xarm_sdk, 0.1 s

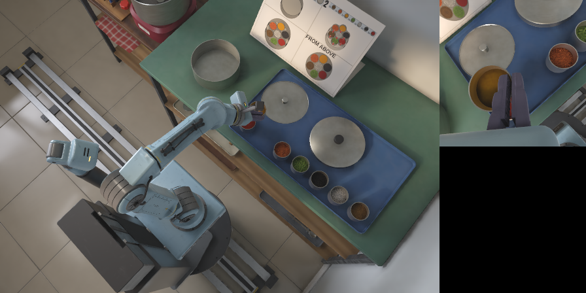R 434 -49 137, 66 -42 -62, -53 -85 1, 4. Base. Camera 54 -316 1166, 20 27 -94, 69 -73 -6
arm.set_servo_cartesian([434.3, -48.8, 137.0, 179.1, -51.9, -31.2])
arm.set_gripper_position(45)
base.move(0.0, 0.0, 0.0)

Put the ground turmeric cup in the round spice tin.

arm.set_servo_cartesian([460.9, 0.3, 138.9, 178.7, -52.3, -22.4])
arm.set_gripper_position(5)
base.move(0.0, 0.2, 0.0)
